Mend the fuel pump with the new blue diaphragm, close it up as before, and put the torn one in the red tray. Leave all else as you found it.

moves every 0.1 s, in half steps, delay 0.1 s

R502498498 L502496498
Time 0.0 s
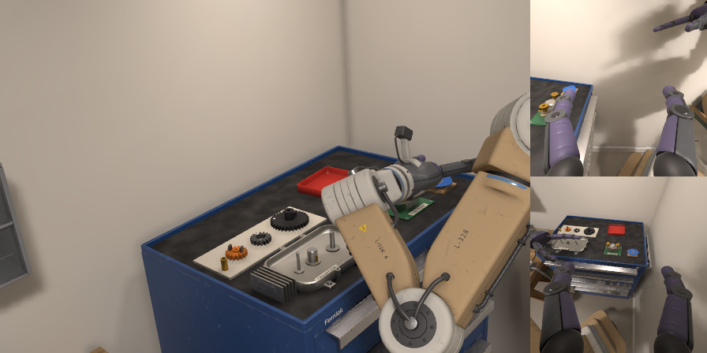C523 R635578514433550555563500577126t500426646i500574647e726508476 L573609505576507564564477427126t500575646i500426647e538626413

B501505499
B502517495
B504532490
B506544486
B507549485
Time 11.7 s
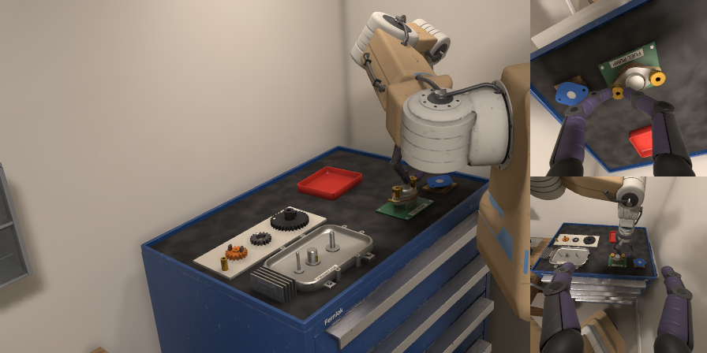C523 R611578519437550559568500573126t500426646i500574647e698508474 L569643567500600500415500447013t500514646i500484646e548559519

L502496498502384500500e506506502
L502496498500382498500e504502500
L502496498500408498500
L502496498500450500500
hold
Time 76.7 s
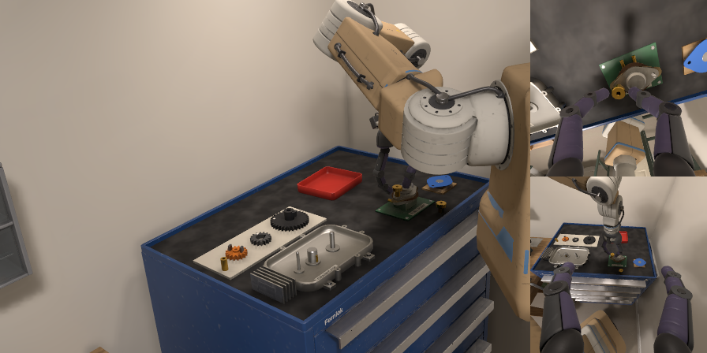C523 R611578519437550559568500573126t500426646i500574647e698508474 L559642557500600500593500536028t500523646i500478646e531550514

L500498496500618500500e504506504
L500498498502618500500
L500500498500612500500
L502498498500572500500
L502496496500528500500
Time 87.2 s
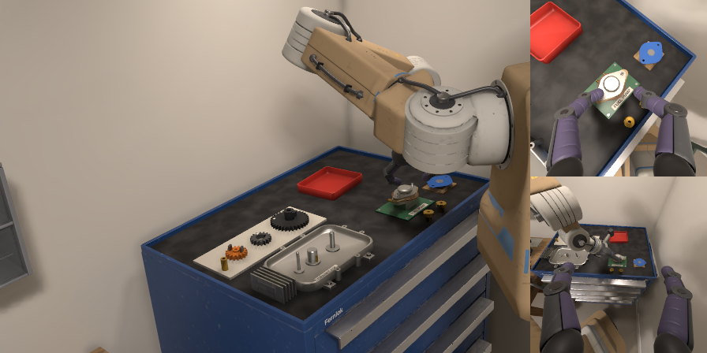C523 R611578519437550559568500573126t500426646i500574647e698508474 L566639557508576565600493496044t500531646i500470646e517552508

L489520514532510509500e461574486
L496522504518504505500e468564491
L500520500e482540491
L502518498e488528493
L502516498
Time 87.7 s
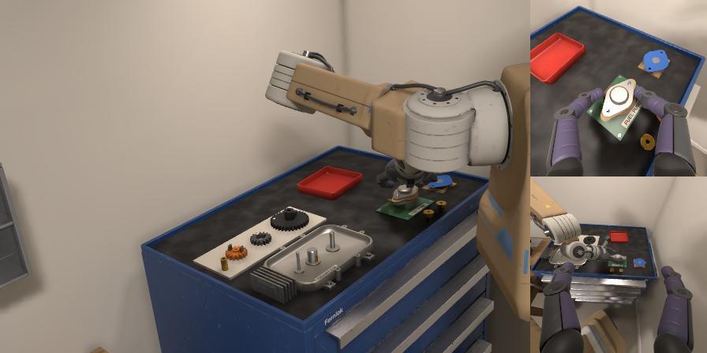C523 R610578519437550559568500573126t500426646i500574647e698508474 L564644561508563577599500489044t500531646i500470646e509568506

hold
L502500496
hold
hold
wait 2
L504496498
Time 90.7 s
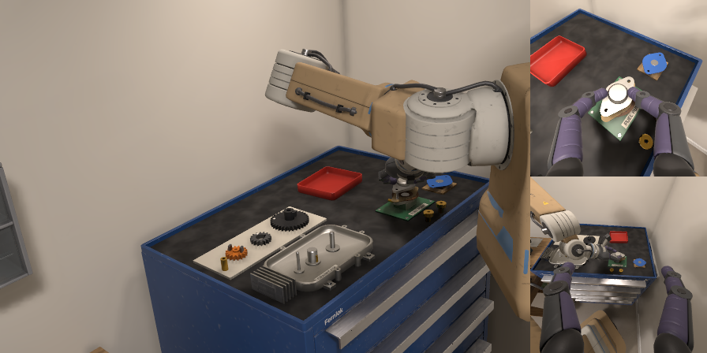C523 R610578519437550559568500573126t500426646i500574647e698508474 L564641561508563577599500489029t500521646i500476647e508567506

Lt500489496i500518494
Lt500487495i500520493
hold
L498494504
L495490518
L488490542
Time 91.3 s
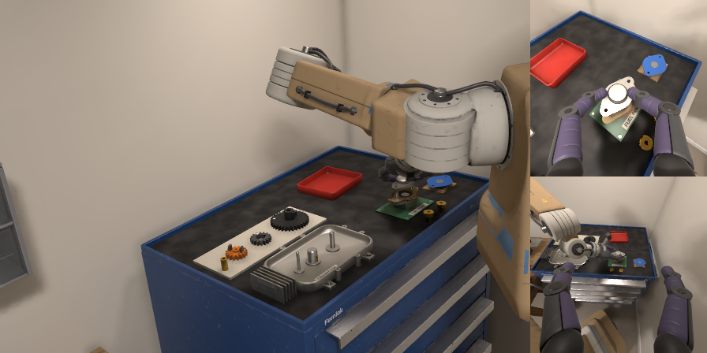C523 R611578519437550559568500573126t500426646i500574647e698508474 L563641562508563577599500489029t500521646i500475647e509566506

L479494567
L472504583
L472518585e502518502
L477534571e512524511
L484548549e515532513
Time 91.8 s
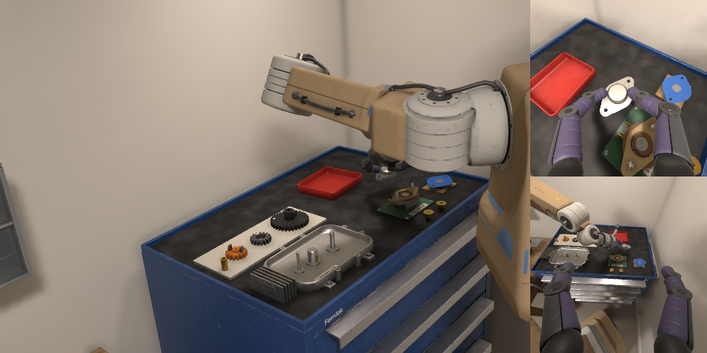C523 R610578519437550559568500573126t500426646i500574647e698508474 L557643581508563577599500489029t500521646i500475647e507568505

L491548528e513532513
L496536510
L500524502
L502516498t500492497i500514495
L502510498t500495498i500509497
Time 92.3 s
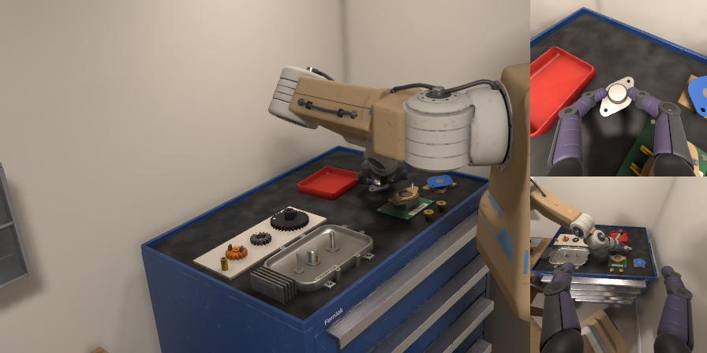C523 R611578519437550559568500573126t500426646i500574647e698508474 L555653587508563577599500489029t500521646i500475647e509575507

L502504498
hold
Lt500495499
hold
Lt500497499i500505499
Lt500500499i500499500
Lt500502500i500498500
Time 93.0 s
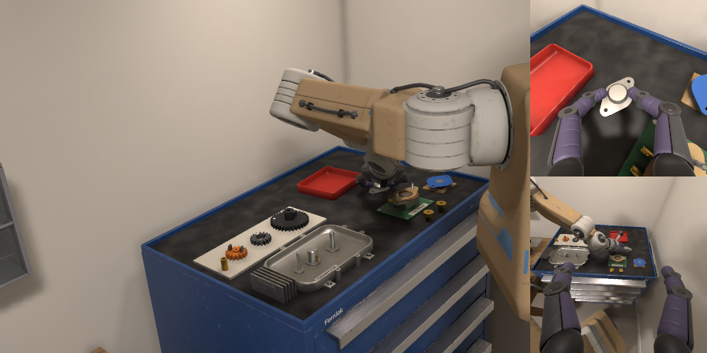C523 R610578519437550559568500573126t500426646i500574647e698508474 L555655587508563577599500489029t500521646i500475647e510576507

Lt500504500i500496500
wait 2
Lt500503500i500499500
Li500501500
Li500501500
Lt500501500
L502488498
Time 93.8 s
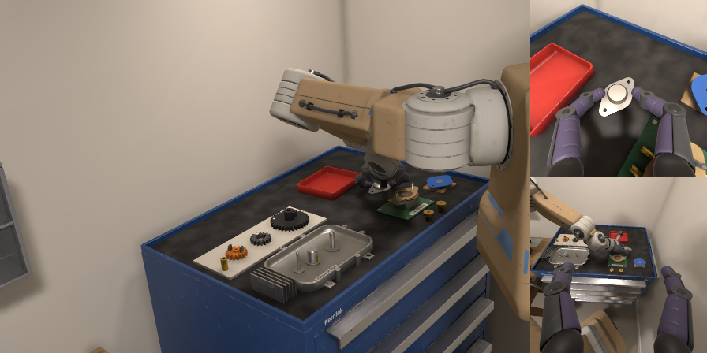C523 R611578519437550559568500573126t500426646i500574647e698508474 L555655587508563577599500489039t500528646i500472647e510576507

L502474496
L502464496
L502462498
L502470498
L502482498
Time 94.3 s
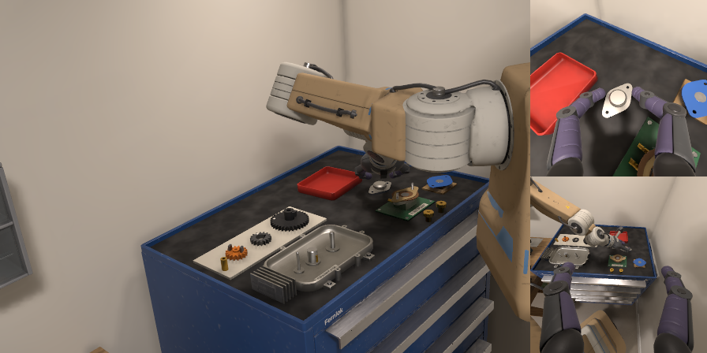C523 R610578519437550559568500573126t500426646i500574647e698508474 L555648587508563577599500489039t500528646i500472647e509573507

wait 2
Lt500501500i500499500
Lt500507503i500493502
Lt500522505i500478504
Lt500535503i500464502
Lt500537498i500462498
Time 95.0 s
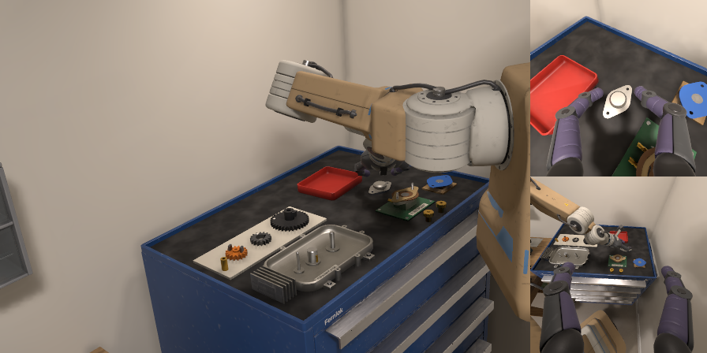C523 R610578519437550559568500573126t500426646i500574647e698508474 L555647587508563577599500489054t500536649i500465649e508572506

Lt500525496i500473496
Lt500513496
hold
hold
hold
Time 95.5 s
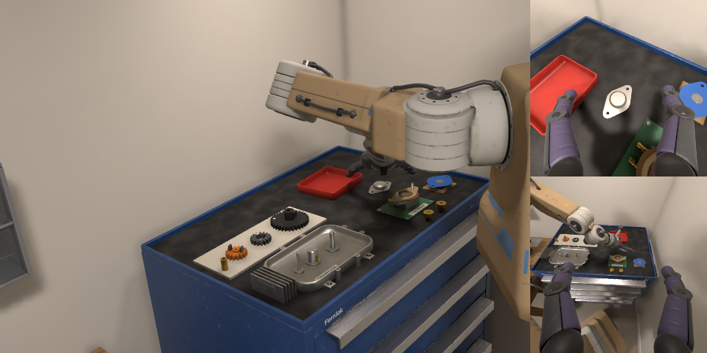C523 R611578519437550559568500573126t500426646i500574647e698508474 L555647587508563577599500489126t500574646i500427647e508572506

L504486494494504504500t500495501i500505500
L509474486484508509500t500487500i500511500
L513462477469514517500i500511500
L516458467457518522500t500490499i500510499
L518462455451520524500t500494500i500510500
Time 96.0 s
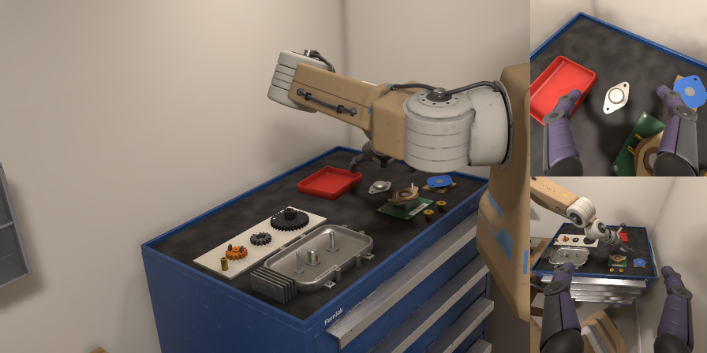C523 R610578519437550559568500573126t500426646i500574647e699508474 L556644585509571569598505483110t500563646i500436647e510566507

L521472445449522524500t500495500i500511500
L523484439447524520500t500495500i500512500
L525492437447526518500t500494500i500511500
L525504441447528516500t500493500i500511495
L520516451451526512500t500492500i500512490
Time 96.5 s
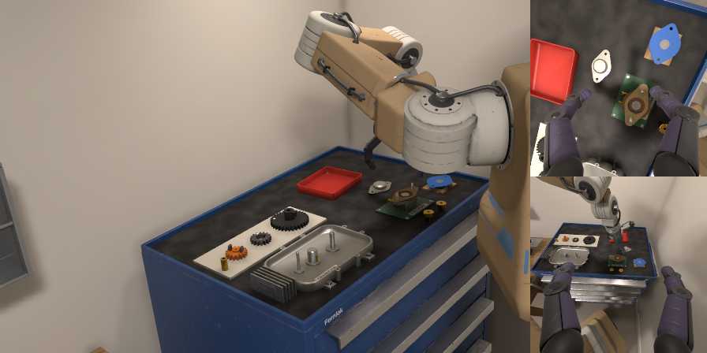C523 R611578519437550559568500573126t500426646i500574647e698508474 L561639570503595530591510459086t500554646i500452647e524553512

L516520467462520506500t500492499i500513484
L511518480474514505500t500492496i500507490
L505510488486506503500t500492493i500503493
Lt500492490i500501497
L500498496500500500500t500490487i500501498
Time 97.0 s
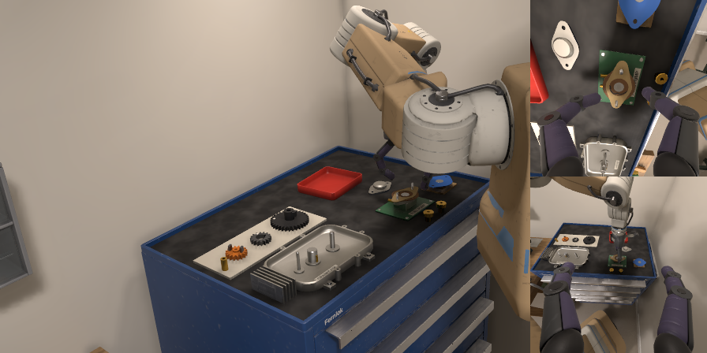C523 R611578519437550559568500573126t500426646i500574647e698508474 L564644562500600500582500443057t500542642i500468632e539555517

Lt500487495i500510497
Lt500501501i500501500
Lt500501499i500499501
L500500498t500501496i500497501
L500508496t500499496i500497500
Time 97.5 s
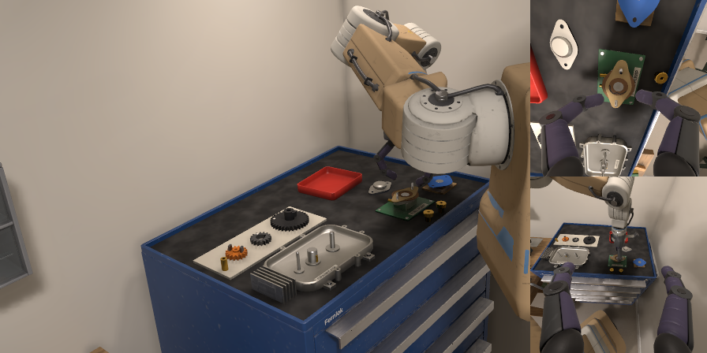C523 R611578519437550559568500573126t500426646i500574647e698508474 L564644562500600500582500443045t500533635i500472630e539555517

L500518496500498500500t500499498i500499500
L500524496i500499500
L500524498
L500518496
L502510496
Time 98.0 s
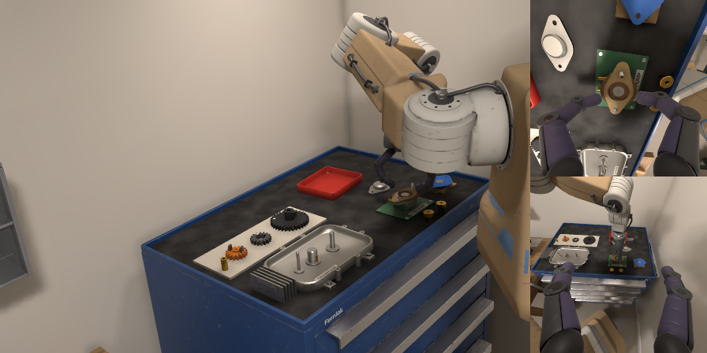C523 R611578519437550559568500573126t500426646i500574647e698508474 L564649562500600500583500444046t500532630i500469630e539558518

L502508496
L502508496
L500504498
hold
hold
